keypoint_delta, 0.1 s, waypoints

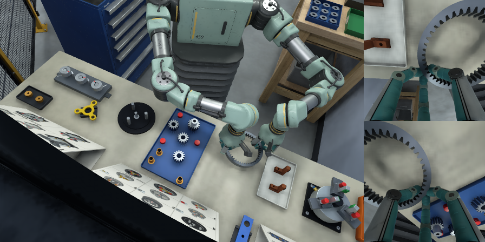R 238 842 401, -1 100 0, -100 -1 0, 7, tips 0 -16 147, 8 7 144, -4 7 144. L 388 843 412, 0 100 1, -99 0 -14, 7, tips 0 17 146, 4 -7 144, -6 -6 144. Base. Camera 896, 6 85 52, 100 -7 0

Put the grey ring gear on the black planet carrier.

R470470521493500496507500500t500519490i489484490m507484492 L470470511507500501493500495t500482491i484513487m512514490 B499500500
